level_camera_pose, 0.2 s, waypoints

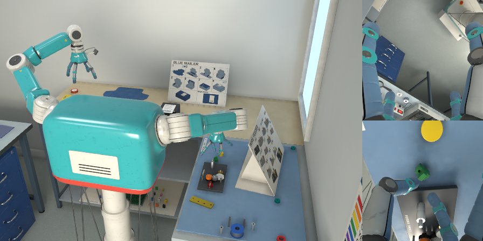R 187 1101 1604, 0 100 0, 47 -1 -88, 21, tips 0 -16 123, 96 0 108, 0 19 125, -96 0 109. L -497 689 1671, 0 100 0, 97 0 -23, 126, tips 0 73 123, 73 0 123, 0 -73 123, -73 0 123. Base. Camera 1175, 0 49 87, 100 0 0
R547775651500600500547499412021t500500500i500500500m500500500r500500500 L376672668500600500597500477126t500500500i500500500m500500500r500500500 B500500500

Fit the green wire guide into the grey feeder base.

R547775651500600499546499411018i501500500m500498498
